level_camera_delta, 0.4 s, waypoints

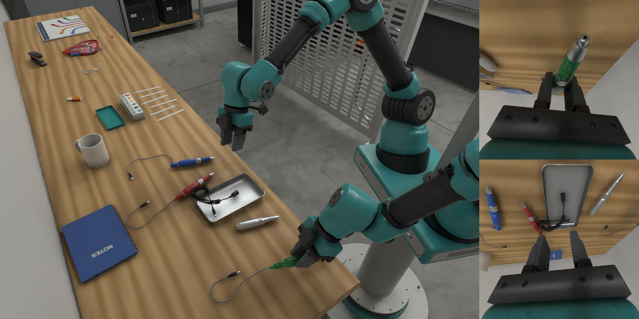R -31 596 724, -13 96 -26, 72 -8 -69, 36. L 141 711 419, -49 86 -14, 28 0 -96, 23. Camera 783, -1 67 74, 100 1 0

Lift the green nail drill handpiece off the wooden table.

R502448469492537475500 L467347540500538506479
